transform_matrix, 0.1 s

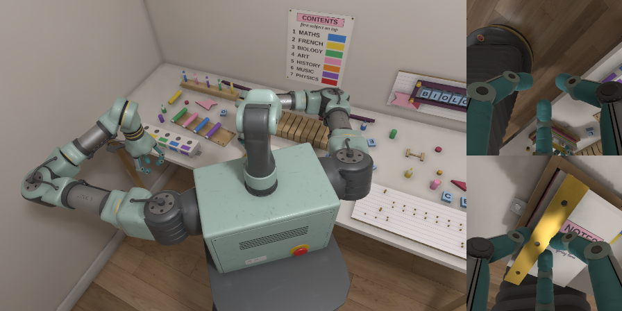R 443 -66 84, 0 -1 -100, -64 -77 0, 19, tips 0 -25 149, 11 8 147, -12 8 147. L 369 303 215, 0 -1 -100, 85 52 0, 29, tips 0 23 147, 19 -11 147, -20 -11 147. Base. Camera -321 78 996, 64 -5 -77, -21 -97 -10
right matrix: 0.770 -0.638 0.001 0.443 -0.638 -0.770 -0.006 -0.066 0.005 0.004 -1.000 0.084; gripper: 0.019; thumb: 0.000 -0.025 0.149; index: 0.011 0.008 0.147; middle: -0.012 0.008 0.147
left matrix: -0.520 0.854 -0.001 0.369 0.854 0.520 -0.006 0.303 -0.005 -0.005 -1.000 0.215; gripper: 0.029; thumb: 0.000 0.023 0.147; index: 0.019 -0.011 0.147; middle: -0.020 -0.011 0.147
base: 0.000 0.000 0.000

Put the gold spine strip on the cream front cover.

right matrix: 0.776 -0.631 0.007 0.442 -0.631 -0.776 -0.002 -0.066 0.007 -0.002 -1.000 0.076; gripper: 0.004; thumb: 0.000 -0.012 0.144; index: 0.010 0.000 0.145; middle: -0.010 0.000 0.145
left matrix: -0.520 0.854 -0.003 0.369 0.854 0.520 -0.006 0.303 -0.004 -0.005 -1.000 0.215; gripper: 0.030; index: 0.020 -0.011 0.147; middle: -0.020 -0.012 0.147
